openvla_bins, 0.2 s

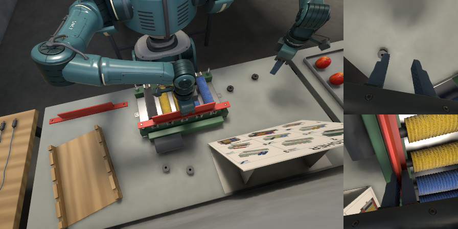R 47 -13 626, 8 46 89, -22 -86 46, 5. L 421 -189 660, 7 46 89, -60 73 -34, 38. Base. Camera 1491, -7 -46 -89

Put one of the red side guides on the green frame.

128 131 134 128 128 128 1 128 128 128 128 128 128 88 128 128 128
